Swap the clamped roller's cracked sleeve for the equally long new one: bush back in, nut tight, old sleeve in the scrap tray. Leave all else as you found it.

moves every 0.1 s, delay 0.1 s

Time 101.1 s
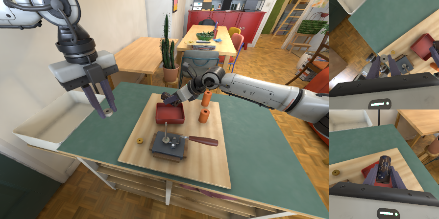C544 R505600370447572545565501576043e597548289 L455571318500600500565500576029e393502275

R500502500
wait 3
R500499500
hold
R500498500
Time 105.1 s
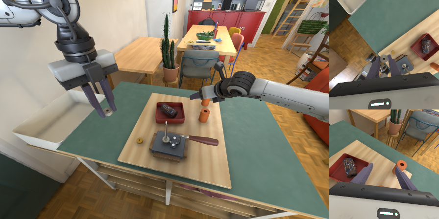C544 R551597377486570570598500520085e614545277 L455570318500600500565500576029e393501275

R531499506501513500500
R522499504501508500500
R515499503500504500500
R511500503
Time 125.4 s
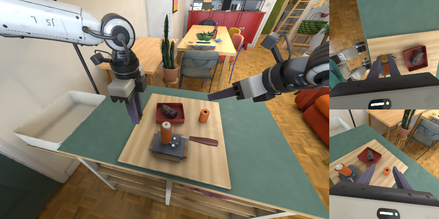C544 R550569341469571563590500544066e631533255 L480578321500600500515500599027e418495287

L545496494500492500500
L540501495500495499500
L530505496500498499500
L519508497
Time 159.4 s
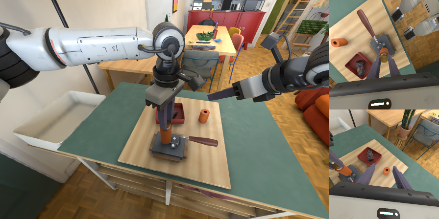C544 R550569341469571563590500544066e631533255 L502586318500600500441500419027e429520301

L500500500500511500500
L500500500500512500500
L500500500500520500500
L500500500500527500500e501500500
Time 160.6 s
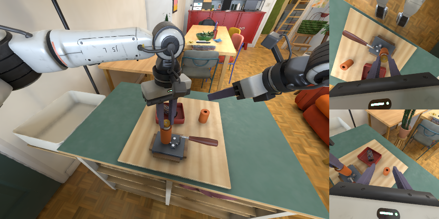C544 R550569341469571563590500544066e631533255 L502585318500600500409500458027e429521301

hold
L500500500500524500500
L500500500500544500528
L500500500500533500500
L500500500500512500500
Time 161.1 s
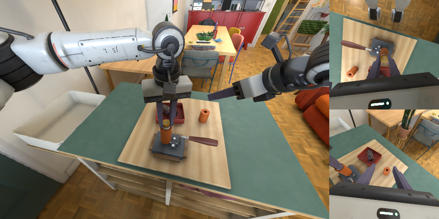C544 R550569341469571563590500544066e631533255 L502585318500600500401500489027e429523301

hold
hold
hold
L500499500500500500508
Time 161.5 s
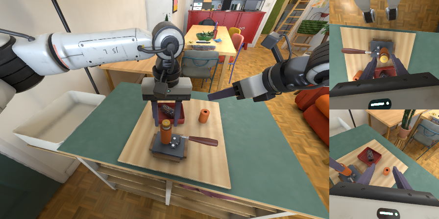C544 R550569341469571563590500544066e631533255 L502585318500600500400500500055e429523302

L500492500
L500483500500500500509
L500478499
L499475499500500500515
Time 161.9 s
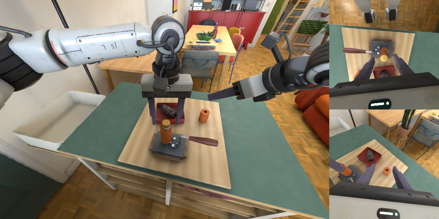C544 R550569341469571563590500544066e631533255 L502582318500600500400500500072e429522301

L492471495
L485469492500500500503
L479473487
L476480485
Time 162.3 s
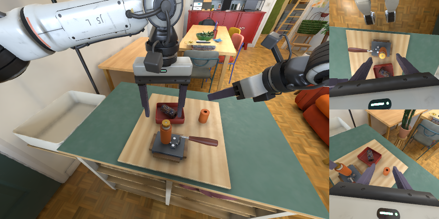C544 R550569341469571563590500544066e631533255 L498568316501600501400501500090e424515299

L478486487e480492492
L483489490e485491492
L487491492e488489492
L489493493e490487491
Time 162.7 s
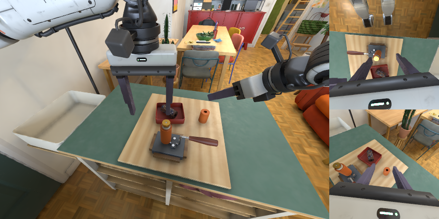C544 R550569341469571563590500544066e631533255 L489562310501600501400501500090e416511295

L493496496e494490494
hold
hold
hold
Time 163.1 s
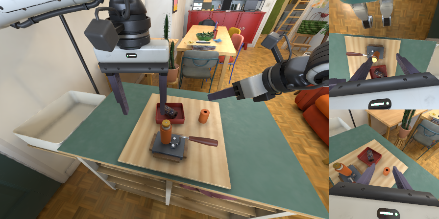C544 R550569341469571563590500544066e631533255 L487561309500600500400500500090e415509293

hold
hold
hold
hold
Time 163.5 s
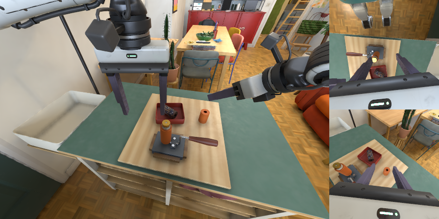C544 R550569341469571563590500544066e631533255 L487561309500600500400500500090e415509293

hold
hold
hold
hold
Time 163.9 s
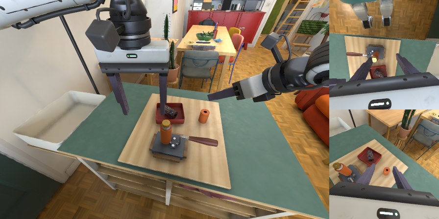C544 R550569341469571563590500544066e631533255 L487561309500600500400500500090e415509293

done
